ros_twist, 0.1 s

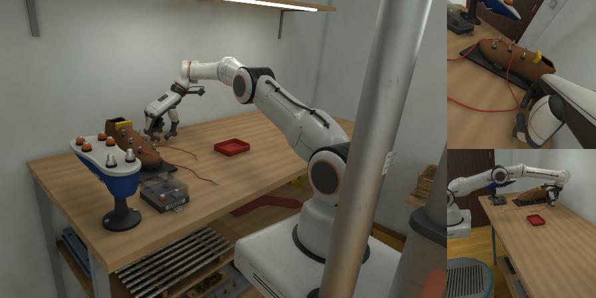R 793 80 18, 2 0 -100, 3 100 0, 5, tips 24 48 154, 25 86 157, 9 62 105, -14 57 94, -30 56 84. Base. Camera -251 546 445, 75 -55 -37, -58 -82 4

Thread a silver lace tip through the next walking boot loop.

twist: {linear: {x: -0.042, y: -0.009, z: 0.091}, angular: {x: 0.00, y: 0.01, z: -0.15}}
gripper: {position: 0.004}
thumb: {thumb_x: 0.000, thumb_y: 0.000, thumb_z: 0.000}
index: {index_x: 0.000, index_y: 0.000, index_z: 0.000}
middle: {middle_x: 0.000, middle_y: 0.000, middle_z: 0.000}
ring: {ring_x: 0.000, ring_y: 0.000, ring_z: 0.000}
little: {little_x: 0.000, little_y: 0.000, little_z: 0.000}
cmd_vel: {linear: {x: 0.000, y: 0.000}, angular: {z: 0.00}}
